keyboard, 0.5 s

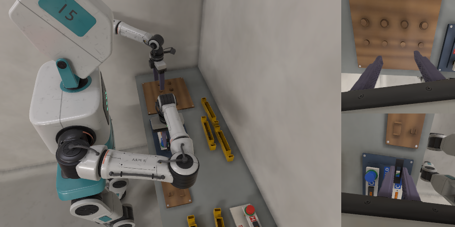R -25 891 651, 0 100 -1, -98 0 -21, 18. L -78 882 1068, 0 100 1, 40 0 -92, 80. Base. Camera 991, -1 73 68, 100 2 0

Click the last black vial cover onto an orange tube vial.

R> a31 f21 w99 x18
